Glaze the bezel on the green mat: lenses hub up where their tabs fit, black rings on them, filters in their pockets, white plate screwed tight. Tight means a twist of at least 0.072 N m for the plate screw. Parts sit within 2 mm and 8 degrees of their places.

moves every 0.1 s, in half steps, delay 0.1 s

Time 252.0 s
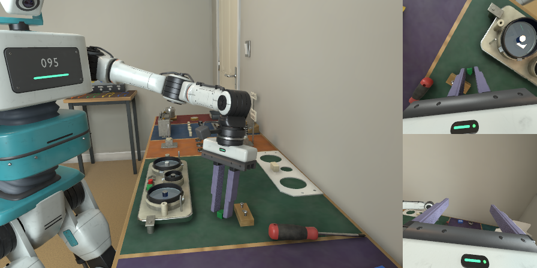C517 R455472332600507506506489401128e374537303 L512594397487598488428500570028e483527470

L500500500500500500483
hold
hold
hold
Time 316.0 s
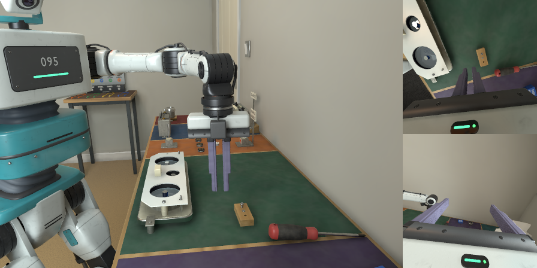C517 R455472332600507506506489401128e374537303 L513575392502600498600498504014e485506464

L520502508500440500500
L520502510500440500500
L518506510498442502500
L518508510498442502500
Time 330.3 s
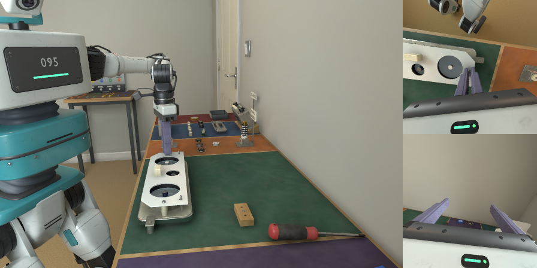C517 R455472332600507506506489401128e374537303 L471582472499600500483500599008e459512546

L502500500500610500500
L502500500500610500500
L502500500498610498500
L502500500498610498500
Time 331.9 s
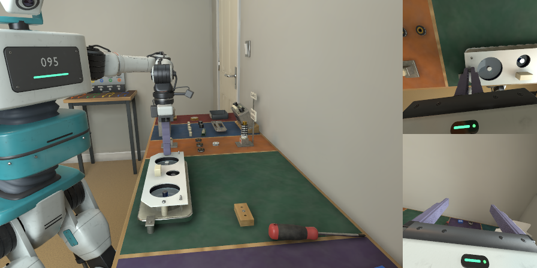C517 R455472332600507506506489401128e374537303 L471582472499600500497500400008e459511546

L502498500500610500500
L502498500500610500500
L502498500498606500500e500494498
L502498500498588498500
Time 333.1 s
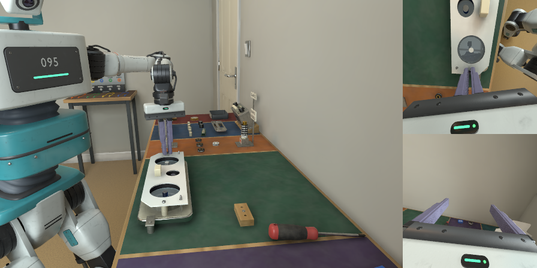C517 R455472332600507506506489401128e374537303 L471582472500600500405500468008e459511546

L502498500500452500500
L502498500500424500500
L498500500500400500500
L500500500500392500500
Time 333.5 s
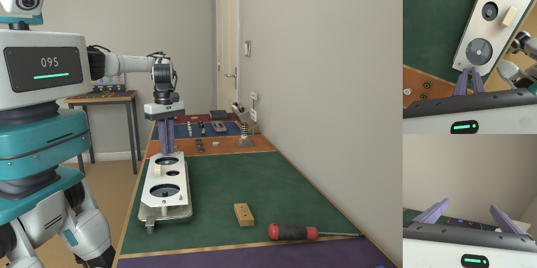C517 R455472332600507506506489401128e374537303 L471582472500600500436500424014e459511546

L500500500500392500500e500498500
L500502500500390500500
L500500500500390500500
L498500500500390500500
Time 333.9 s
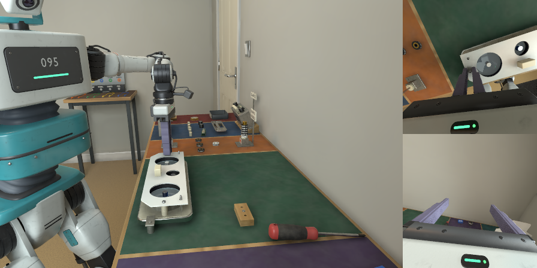C517 R455472332600507506507489401128e374537303 L472582472500600500513500401014e459511547

L498500500502390500500
L500500500502392502500e504496500
L502500500500392500500
L500500500500390500500
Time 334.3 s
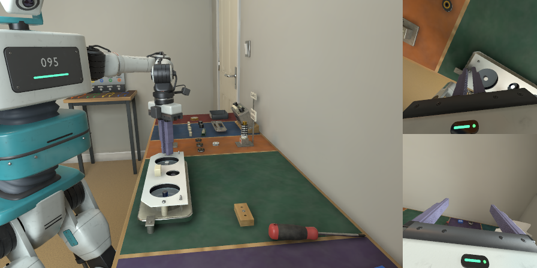C517 R455472332600507506506489401128e374537303 L471582472500600500576500435014e459511546

L498500500500390500500
L500500500500390500500
L500500500500392500500
L500500500500392500500
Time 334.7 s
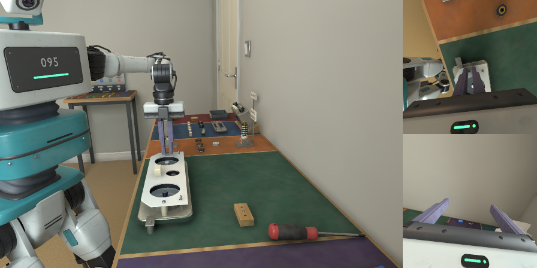C517 R455472332600507506506489401128e374537303 L471582472500600500597500523014e459512546

L500500500500390500500e502494498
L500500500500390500500
L500500500500390500500
L500500500500390502500
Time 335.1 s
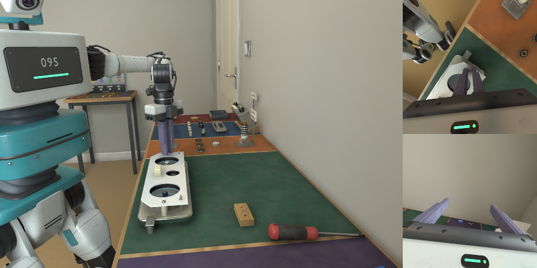C517 R455472332600507506506489401128e374537303 L471582472500600500548500588014e459511546

L500500500500392502500
L500500500500392500500
L500500500500390500500
L500500500500390500500
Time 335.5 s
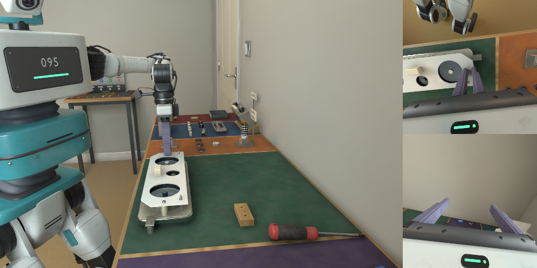C517 R455472332600507506506489401128e374537303 L471582472500600500467500594014e459512546

L500500500500390500500
L500500500500392500500e500496500
L500500500500394500500
L500500500500410500500
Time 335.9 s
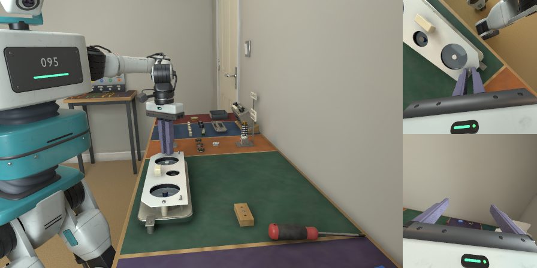C517 R455472332600507506506489401128e374537303 L471582472500600500408500540014e459512546

L500500500500434500500
L500500500500464500500
L500500500500488500500
hold
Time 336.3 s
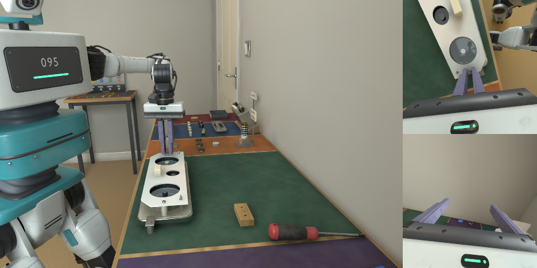C517 R455472332600507506506489401128e374537303 L471582472500600500400500509014e459512546

hold
L500500500500504500486
L500500500500508500500
L500500500500524500500
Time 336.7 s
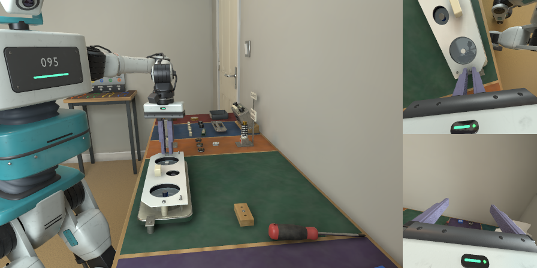C517 R455472332600507506507489401128e374537303 L471582472500600500401500512014e459512546

L500500500500548500500
L502500500500576498500
L502500500500598500500
L502500500500606500500e502492500
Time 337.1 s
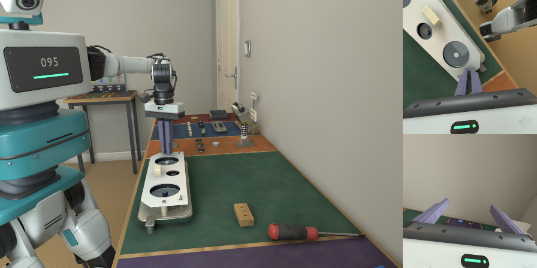C517 R455472332600507506507489401128e374537303 L471582472499600500421499561008e459512546

L502500500500608500500
L502500500500610500500
L502500500498610500500
L502500500498608500500
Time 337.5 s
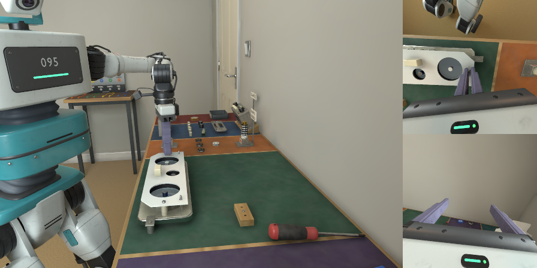C517 R455472332600507506507489401128e374537303 L471582472499600500492500600008e459512546

L502500500500608498500
L502500500500610498500
L502500500500610500500
L502500500500610500500
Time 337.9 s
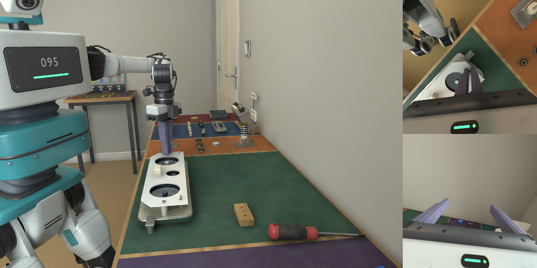C517 R455472332600507506506489401128e374537303 L471582472499600500569501573008e459512546

L502500500500610498500e502490500
L502500500500608498500
L502500500500608500500
L502500502500610500500
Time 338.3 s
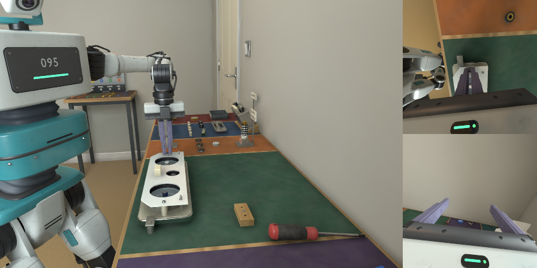C517 R455472332600507506506489401128e374537303 L471582472499600500600501498008e459511546

L502500502498610500500
L502500500498608498500
L502500500500608498500
L502500500500610498500
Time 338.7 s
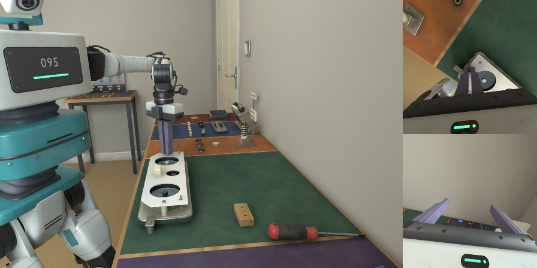C517 R455472332600507506506489401128e374537303 L471582472499600500566500425008e459511546

L504500500500610500500
L504500500500610500500
L504498500498610498500e498492502
L504498500498608498500
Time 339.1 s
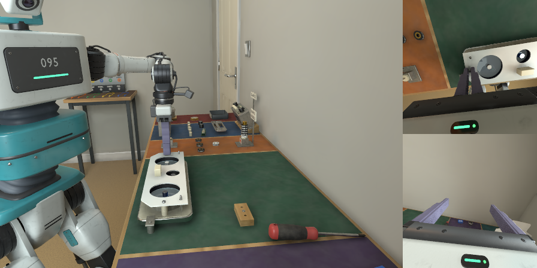C517 R455472332600507506507489401128e374537303 L471582472499600500487500401008e459511546

L504498500498608498500
L504498500500610498500
L504498500500606498500
L504498500500588500500
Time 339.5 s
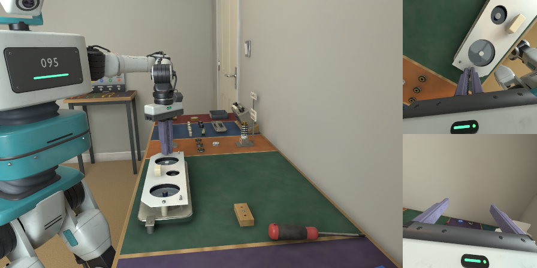C517 R455472332600507506507489401128e374537303 L471582472499600500419500442008e459511546

L502498500500566500500
L502498500498538498500
hold
hold
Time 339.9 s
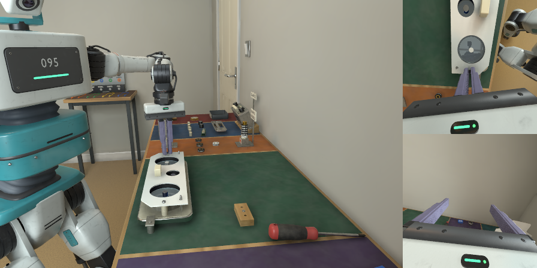C517 R455472332600507506506489401128e374537303 L471582472500600500404500470008e459511547

hold
L502498500500496500510
L502498500500492500506
L502498500500474500500
L502498500502452500500
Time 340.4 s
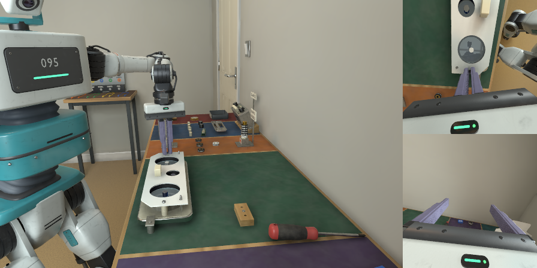C517 R455472332600507506506489401128e374537303 L471582472500600500406499466014e459511547

L500500500502424500500e504492500
L500500498500402500500
L500500500500392500500
L498500500500390500500
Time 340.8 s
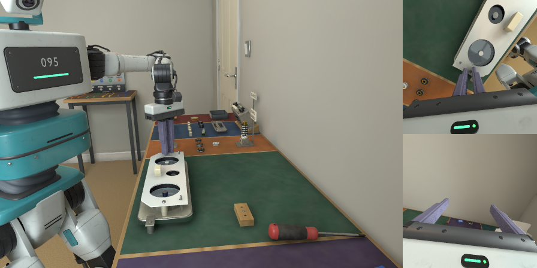C517 R455472332600507506506489401128e374537303 L472582472500600500444500417014e459510546

L500500500500390500500
L500500500500390500500
L500500500500390500500
L500500500500392500500
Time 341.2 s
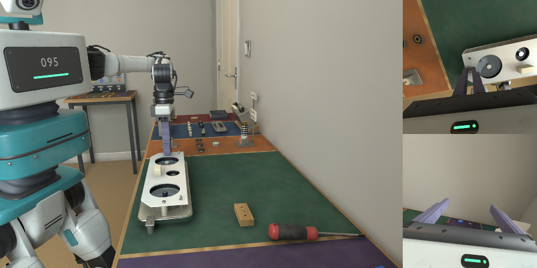C517 R455472332600507506507489401128e374537303 L471582472500600500524500403014e459511546

L500500500502392500500
L500500500502390500500
L500500500500390500500e500494502
L500500500500392500500
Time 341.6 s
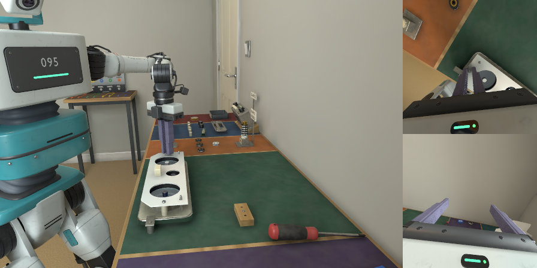C517 R455472332600507506506489401128e374537303 L471582472500600500588500453014e459511546

L500500500500392500500
L498500500500390500500
L500500500500390500500
L500500500500390500500
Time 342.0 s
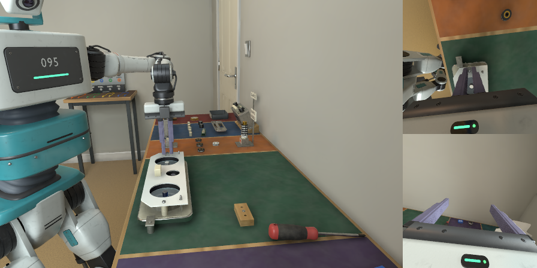C517 R455472332600507506506489401128e374537303 L471582472500600500594500534014e459511546

L500500500500390500500
L500500500500392500500
L500500500500392500500e500496502
L500500500500390500500
